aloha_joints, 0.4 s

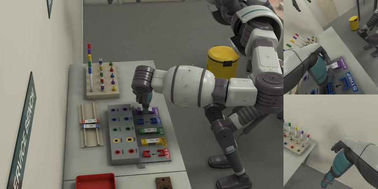R joints 143 52 -74 121 80 -96 66, 658 -160 283, 0 0 -100, 100 0 0, 119, tips 21 -14 152, 30 130 154, 6 130 155. L joints 136 79 -101 103 125 -73 -68, 622 419 25, -2 0 -100, -8 100 1, 6, tips 24 -37 134, 27 -73 135, 9 -55 79. Torso joints 288. Camera 792 1739 1014, -10 -82 -57, -99 11 1
[2.371, 1.385, -1.765, 1.794, 2.190, -1.281, -1.179, 0.05, 0.024, -0.037, 0.134, 0.027, -0.073, 0.135, 0.009, -0.055, 0.079, 2.488, 0.914, -1.287, 2.110, 1.388, -1.680, 1.156, 1.00, 0.021, -0.014, 0.152, 0.030, 0.130, 0.154, 0.006, 0.130, 0.155, 0.288]

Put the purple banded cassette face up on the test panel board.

[2.369, 1.350, -1.771, 1.777, 2.166, -1.319, -1.118, 0.00, 0.025, -0.042, 0.132, 0.028, -0.068, 0.133, 0.009, -0.055, 0.079, 2.489, 0.913, -1.287, 2.111, 1.388, -1.680, 1.157, 1.00, 0.021, -0.014, 0.152, 0.030, 0.130, 0.154, 0.006, 0.130, 0.155, 0.288]
